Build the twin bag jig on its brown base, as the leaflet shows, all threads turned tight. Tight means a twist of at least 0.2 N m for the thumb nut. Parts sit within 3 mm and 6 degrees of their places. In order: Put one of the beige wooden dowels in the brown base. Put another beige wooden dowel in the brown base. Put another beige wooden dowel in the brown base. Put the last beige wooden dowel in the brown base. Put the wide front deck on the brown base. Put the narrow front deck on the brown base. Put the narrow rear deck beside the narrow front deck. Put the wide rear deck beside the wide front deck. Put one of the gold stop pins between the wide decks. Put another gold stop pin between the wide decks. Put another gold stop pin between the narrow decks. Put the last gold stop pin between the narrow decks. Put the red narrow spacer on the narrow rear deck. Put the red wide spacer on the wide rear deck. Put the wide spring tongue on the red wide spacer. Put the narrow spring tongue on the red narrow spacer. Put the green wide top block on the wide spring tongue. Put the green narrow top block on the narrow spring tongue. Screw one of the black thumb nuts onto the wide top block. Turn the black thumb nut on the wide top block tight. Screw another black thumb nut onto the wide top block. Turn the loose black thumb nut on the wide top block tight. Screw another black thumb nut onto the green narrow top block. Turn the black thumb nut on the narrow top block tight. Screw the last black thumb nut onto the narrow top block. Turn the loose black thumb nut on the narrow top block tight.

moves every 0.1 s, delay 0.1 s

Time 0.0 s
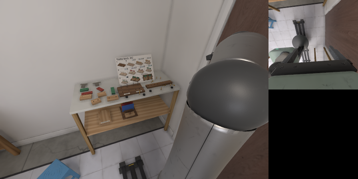C536 R591581351500600500595500530110e532524282

hold
B503500500
B511500500
B523500501
B534501501
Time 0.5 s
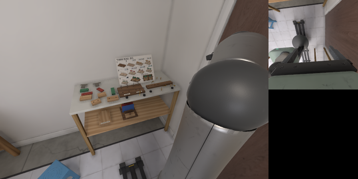C536 R591581351500600500595500530110e532524282

B543501501
B551500501
B557500501
B561500502
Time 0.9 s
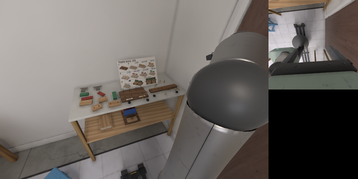C536 R591581351500600500595500530110e532524282

B563501502
B564501501
B563500501
B560500502
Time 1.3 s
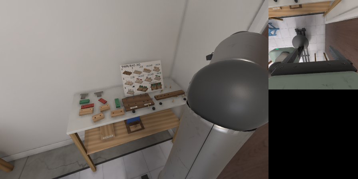C536 R591581351500600500595500530110e532524282

B555500502
B547500501
B538500501
B529500501
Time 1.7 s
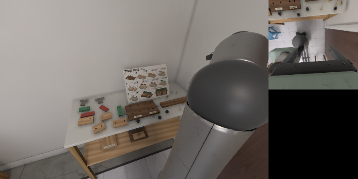C536 R591581351500600500595500530110e532524282

B518500500
B508500500
hold
hold
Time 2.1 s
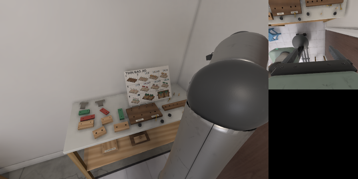C536 R591581351500600500595500530110e532524282

hold
hold
R501509506500500500460
R502519513500500500460
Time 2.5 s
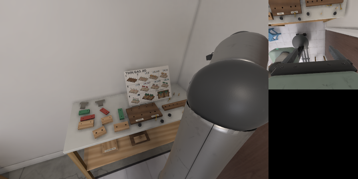C536 R591582352500600500595500530109e532524284

R503530520500500500460
R504538524500500500460
R504542527500501500460
R504541527500501500487
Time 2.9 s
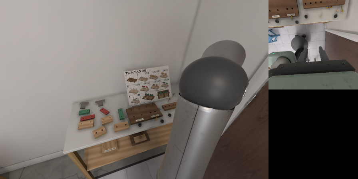C536 R592598362500600500596500530029e533527296

R504541526
R504541527
R504541527
R504541527
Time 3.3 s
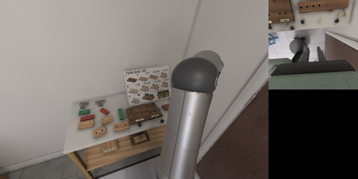C536 R594617374500600499596501529027e535534311

R504541527
R504541527
R505541527
R504541527
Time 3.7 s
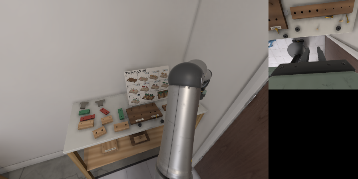C536 R597638388500600499596501529027e539544325

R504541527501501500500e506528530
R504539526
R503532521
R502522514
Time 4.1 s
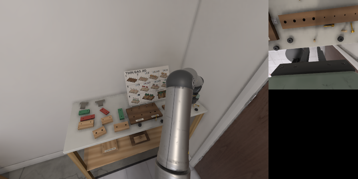C536 R598652397499600500596501528027e542556337

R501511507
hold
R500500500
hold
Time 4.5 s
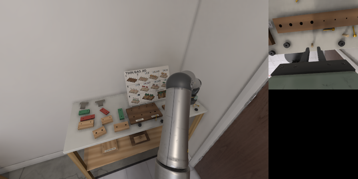C536 R598655399500600500596500528027e543558339

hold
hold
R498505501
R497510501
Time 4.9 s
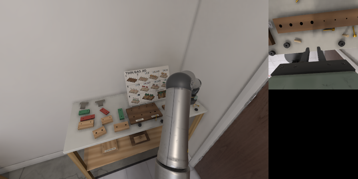C536 R598657400500600500596500528027e543558339

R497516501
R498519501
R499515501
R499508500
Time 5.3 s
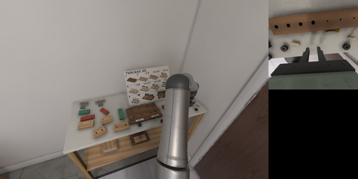C536 R597663400500600500596500528027e543561341

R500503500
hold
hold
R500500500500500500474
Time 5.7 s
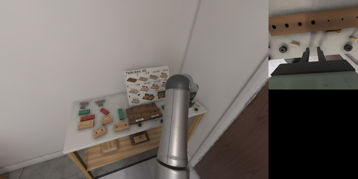C536 R597664400500600500596500528026e543561342

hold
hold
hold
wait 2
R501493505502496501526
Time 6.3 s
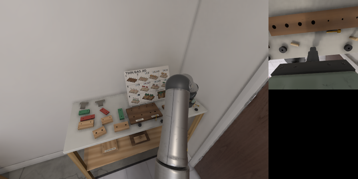C536 R597664400500600500596500528000e543562342

R501486512506490502500
R500486518510483504500
R497491522513476507500
R494496521514473509500
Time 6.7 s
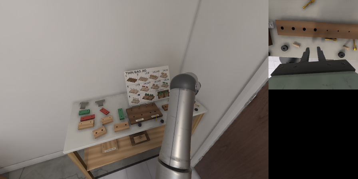C536 R596659409489598515583501556026e550559338

R490498517514473511500
R485500511512474512500
R483500504511474513500e525510496
R481500497510473515500
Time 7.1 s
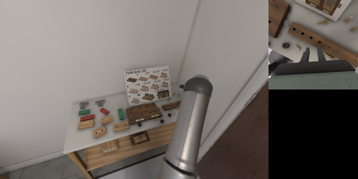C536 R590658412463590522553500585026e563562335

R481500490508473516500
R483500482506473516500
R484500478505474516500
R489500478503479514500
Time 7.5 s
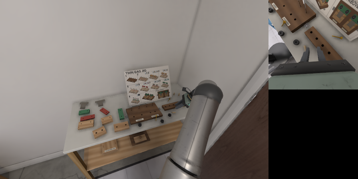C536 R582658404436576510515500599026e573569334

R494501482501485510500
R497500490500492505500
hold
hold
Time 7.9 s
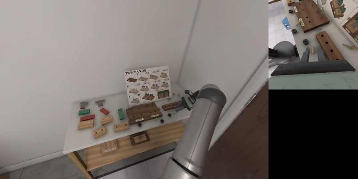C536 R581658401431572503505500600026e577572334

R500501500500500500500
hold
R500501499
R500505499
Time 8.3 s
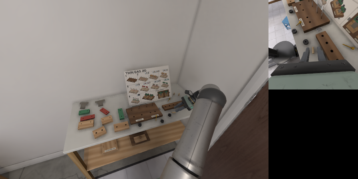C536 R581659401431572503505500600026e577572334

R499509500
R499514500
R499516499
R500513499
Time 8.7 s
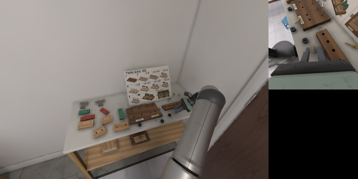C536 R580664400431572503505500600026e577575335

R500507500
hold
R500501500
R500501500500500500474
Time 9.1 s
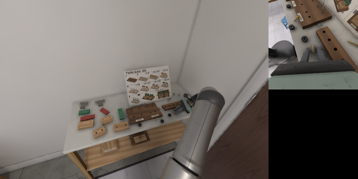C536 R581666400431572503505500600026e578576335

hold
hold
hold
hold
hold
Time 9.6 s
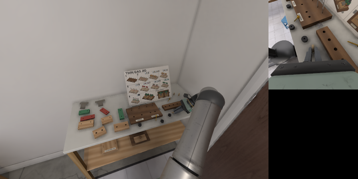C536 R581666400431572503505500600009e578576335

R498493501500500499500
R495483503500501497500
R485475507499504491500
R473473511498506485500
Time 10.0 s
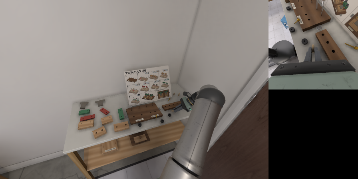C536 R576658403438578505509500600009e573569334

R464479514497509479500
R460489513496511475500
R457495509495512473500e432469499
R457499505493512472500
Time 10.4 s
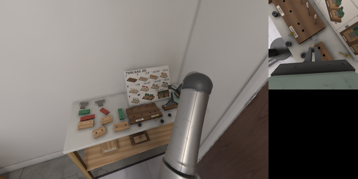C536 R558653408473596507526501597009e547552332

R457500500491512471500
R457500494490513472500
R456500489489512473500
R455500484488512474500
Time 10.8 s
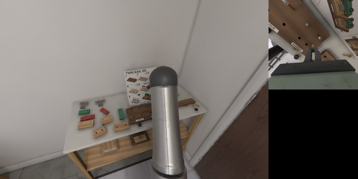C536 R541653405509599495542501591009e517549332

R454500481487512475500
R454500479487511477500
R453501479487510480500
R452501478487510482500e455531505
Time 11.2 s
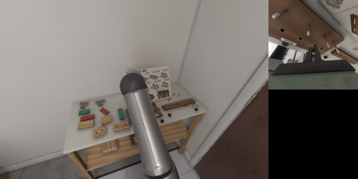C536 R520653396539588473557500582009e493558333

R453501479487509483500
R455501480488508485500
R466503485491506490500
R479505491494504494500
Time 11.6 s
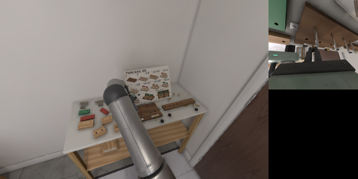C536 R501653388552572455566499575009e479570335

R491503496
hold
hold
hold
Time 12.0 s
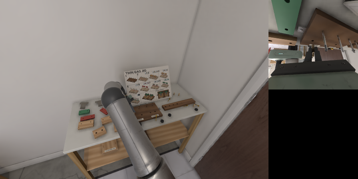C536 R498654387553570452568499574009e478573336

R500501501
R500502501
R500503500
R501504500
R500505500500500501500
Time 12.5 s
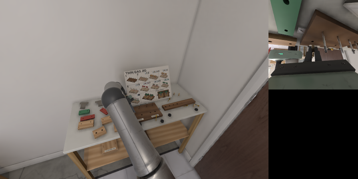C536 R498655388553570452568499574009e478573336

R500506500
R500505500
R500505500
R500505500
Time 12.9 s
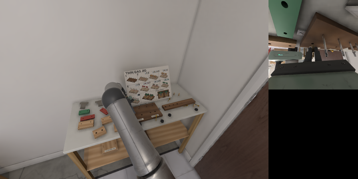C536 R499658388553570452568500574009e478574337

R500506500
R500506500
R500507500
R500500500
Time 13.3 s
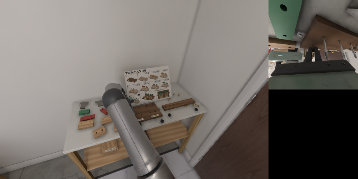C536 R498660388553570452568500574009e478576337

R500494500
hold
hold
hold
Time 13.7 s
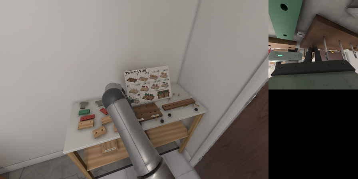C536 R499659387553570452568500574009e478575337

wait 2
R500498500
hold
R500498500
R500500500
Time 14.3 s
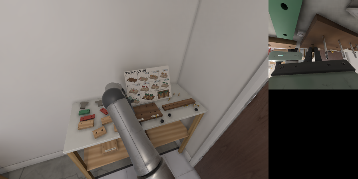C536 R499658387553570452568500574009e478574337

R500502500
R500504500
R500505500
R500506500
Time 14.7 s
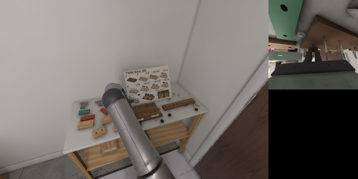C536 R498660387553570452568500574009e478575337

R500506500
R500505500
R500503500
R500502500
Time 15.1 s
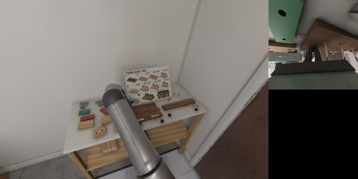C536 R498661388553570452568500574009e478576338

hold
hold
R500500500
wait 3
R500500500500500500511
hold
hold
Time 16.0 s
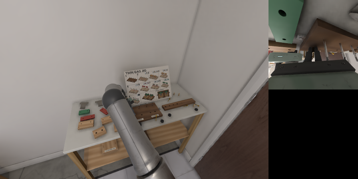C536 R499661387553570452568500574020e478576338

hold
R500498500
R500492500
R503484499500502500500
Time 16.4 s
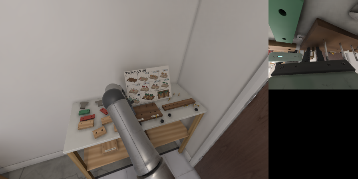C536 R499660387553570452568500574020e478575337

R509477497501507500500
R519476495501514501500
R531484494503523502500
R541493498505529503500
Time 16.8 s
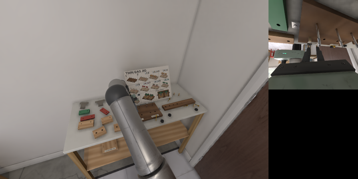C536 R509651385536573442585499552020e485568337

R545498504508529504500
R547499510510527504500
R547500515512524504500e533493508
R548500519514521503500e531494506
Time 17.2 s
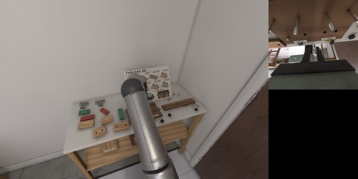C536 R528650389511582444598499519020e501565342

R548500522515518502500e531495505
R549500524516516501500e530496504
R549500525516514500500e528498504
R548500527516512499506
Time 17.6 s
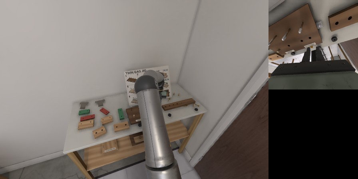C536 R552650401497594467600500491020e515563344

R547500530516511498500
R545500533516510497500
R543501537517508496500
R541501540517507496500
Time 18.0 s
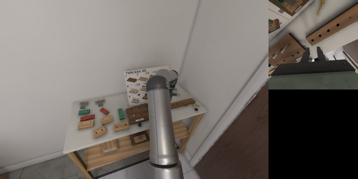C536 R572650416498600492597500476026e526566347

R538500544516506496500
R534501547516505496500
R530502549515505495500
R528502551515504495500
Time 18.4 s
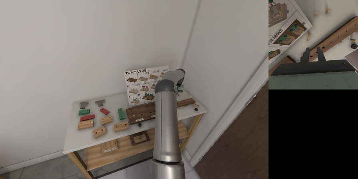C536 R588650437505599514595500467026e537575351

R526505553515503495500
R522507548513502495500
R515509538510501497500
R508508525506500498500
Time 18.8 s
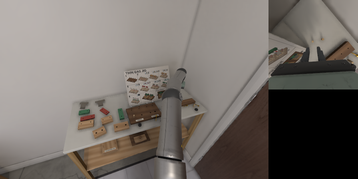C536 R596653454511595529594500465026e550593356

R503505512
hold
R499500501501500500500
hold
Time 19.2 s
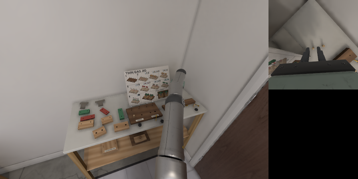C536 R597654457512594532594500465026e553599356

hold
R500505501500500500491
R500511501
R500517501
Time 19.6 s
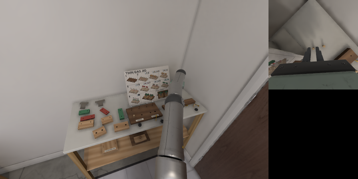C536 R597657457512594532594500465017e552600356

R499519501
R500515501
R500508500
R500503500
